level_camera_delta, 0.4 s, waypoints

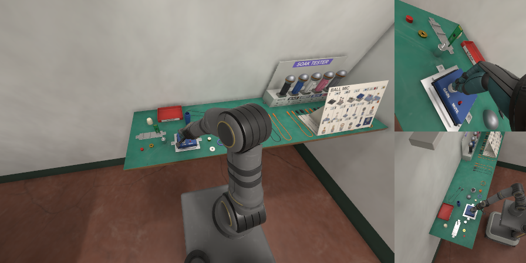R -82 626 445, 0 100 0, -50 0 87, 0, tips 12 37 104, 19 40 105, 4 41 104. Base. Camera 1470, 0 78 63, 100 0 0

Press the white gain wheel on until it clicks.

R500513501500500500501t503518492i498493497m500494497 B500500500
